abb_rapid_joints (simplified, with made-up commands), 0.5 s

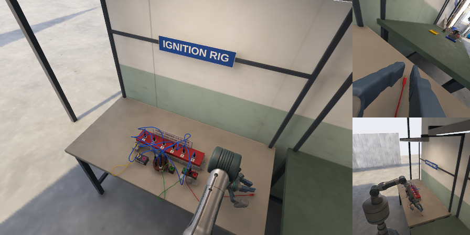R joints 22 70 98 -112 59 -17, 533 -415 89, 9 -89 -44, -99 -14 7, 17. Torso joints 330. Base. Camera 14 11 1179, 70 4 -71, 7 -100 2
MoveAbsJ [22.0,70.0,97.6,-111.9,58.8,-17.0], v10, fine, tool0;
g_MoveTo 16.6;
Set_torso [329.9];
Set_base [0.0,0.0,0.0];

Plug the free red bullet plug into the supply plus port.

MoveAbsJ [23.8,77.1,92.1,-117.6,64.7,-15.5], v80, fine, tool0;
Set_base [-0.1,-0.2,0.0];
